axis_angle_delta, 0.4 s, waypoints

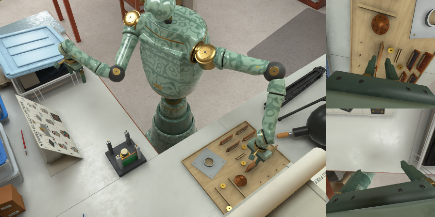R 408 -398 1041, 0 0 -100, 0 -100 0, 110. L 160 652 902, 0 0 -100, -28 -96 0, 26. Base. Camera 958 755 2142, -48 -42 -77, -64 77 -2

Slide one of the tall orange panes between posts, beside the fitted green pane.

right position: 0.0 0.0 0.0
left position: -0.1 0.0 -3.6; rotation: 0.77 0.15 0.62 0.1
base: 0.0 0.0 0.0
